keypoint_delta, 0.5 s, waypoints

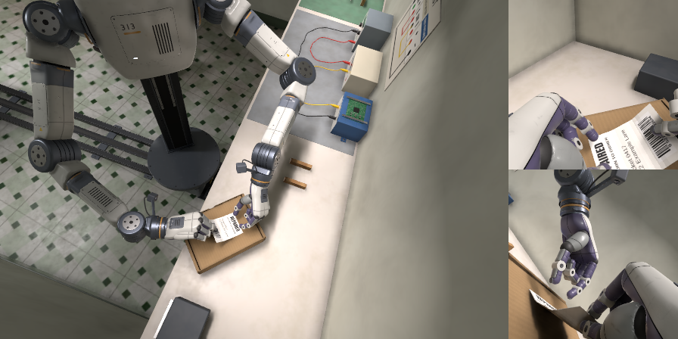R -46 788 167, 72 68 -14, 69 -68 22, 0, tips 15 40 124, 17 50 125, 6 45 63, -10 43 56, -22 41 51. L 35 799 206, -55 79 -28, -47 0 89, 16, tips 15 -25 124, 15 -69 125, 6 -43 75, -10 -40 66, -22 -39 59. Base. Camera 1720, 9 90 43, 99 -10 0

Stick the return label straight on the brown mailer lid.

R529504516438531467452539474t503509497i502490497m500499501r500500500l500500500 L489522495502501495498501503t500499499i500500500m500500499r500500500l500500500 B500500500
